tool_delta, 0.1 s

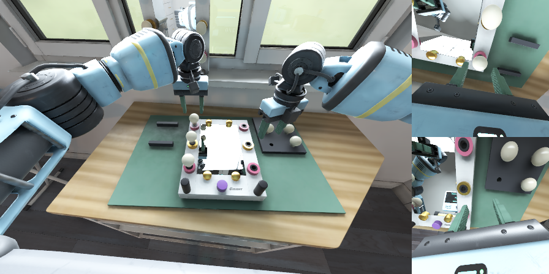R 209 319 312, 1 100 0, 95 -1 31, 55. L -49 317 432, 0 100 0, -100 0 3, 53. Base. Camera 459, 0 74 67, 100 0 0

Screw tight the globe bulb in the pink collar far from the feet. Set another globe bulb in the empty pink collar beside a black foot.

R498549509500500481500 L500500500500500500500 B500500500
